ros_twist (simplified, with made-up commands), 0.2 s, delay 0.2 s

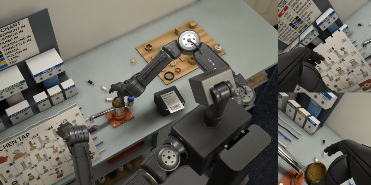R 492 111 170, 0 13 -99, 100 -6 -1, 81, tips 12 -10 103, 20 89 104, 5 89 105, -8 34 59, -18 31 57. L 394 410 301, 0 0 -100, -100 0 0, 81, tips 13 10 103, 18 -89 104, 3 -90 105, -11 -90 102, -24 -88 86. Base. Camera -263 628 1597, 42 -36 -83, -65 -76 1

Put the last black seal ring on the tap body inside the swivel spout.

right_twist: {linear: {x: 0.012, y: -0.022, z: 0.036}, angular: {x: -0.01, y: -0.02, z: 0.02}}
right_gripper: {position: 0.072}
right_thumb: {thumb_x: 0.000, thumb_y: 0.045, thumb_z: 0.004}
right_index: {index_x: 0.000, index_y: -0.052, index_z: 0.002}
right_middle: {middle_x: -0.001, middle_y: -0.042, middle_z: 0.001}
right_ring: {ring_x: 0.000, ring_y: 0.000, ring_z: 0.000}
right_little: {little_x: 0.002, little_y: 0.002, little_z: -0.008}
left_twist: {linear: {x: 0.000, y: 0.000, z: 0.000}, angular: {x: 0.00, y: 0.00, z: 0.00}}
left_gripper: {position: 0.081}
left_thumb: {thumb_x: 0.000, thumb_y: 0.000, thumb_z: 0.000}
left_index: {index_x: 0.000, index_y: 0.000, index_z: 0.000}
left_middle: {middle_x: 0.000, middle_y: 0.000, middle_z: 0.000}
left_ring: {ring_x: 0.000, ring_y: 0.000, ring_z: 0.000}
left_little: {little_x: 0.000, little_y: 0.000, little_z: 0.000}
cmd_vel: {linear: {x: 0.000, y: 0.000}, angular: {z: 0.00}}
